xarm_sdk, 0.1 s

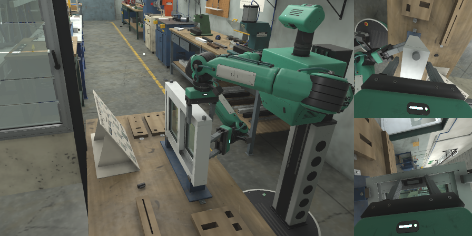R 563 190 1004, 87 50 0, 0 0 100, 64. L 604 179 1134, 1 -1 -100, 100 0 1, 76. Base. Camera 964 1009 1577, -28 -85 -44, -95 30 2
right.set_servo_cartesian([562.9, 189.5, 1004.1, 90.2, -0.1, 119.7])
right.set_gripper_position(493)
left.set_servo_cartesian([604.3, 179.1, 1133.7, 179.7, 0.4, 89.9])
left.set_gripper_position(587)
base.move(0.0, 0.0, 0.0)

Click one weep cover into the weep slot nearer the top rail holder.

right.set_servo_cartesian([553.8, 184.1, 1003.9, 90.2, -0.1, 119.7])
left.set_servo_cartesian([604.6, 179.4, 1143.6, 179.7, 0.3, 89.9])
base.move(-0.1, -0.1, 0.0)
